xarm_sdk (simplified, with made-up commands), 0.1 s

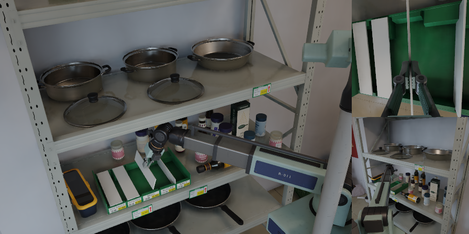R 652 502 100, 36 28 -89, -1 -95 -30, 3. Base. Camera -533 889 1075, 78 -36 -51, -44 -89 -5
arm.set_servo_cartesian([652.3, 502.5, 99.9, -161.4, -20.1, -7.2])
arm.set_gripper_position(25)
base.move(0.0, 0.0, 0.0)

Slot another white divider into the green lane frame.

arm.set_servo_cartesian([652.0, 496.4, 101.9, -170.8, -22.5, -4.3])
arm.set_gripper_position(2)
